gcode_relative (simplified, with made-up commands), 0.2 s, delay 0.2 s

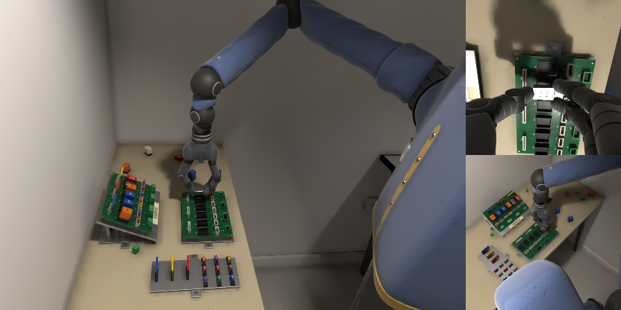R 702 -194 74, 1 0 -100, -89 -45 -1, 26, tips 0 -26 176, 15 24 178, -15 23 178. Base. Camera 312 746 748, 25 -84 -47, -94 -32 7

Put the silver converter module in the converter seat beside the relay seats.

G91 G1 X-3.1 Y0.9 Z-6.3 A0.0 B0.0 C0.0 S11.6
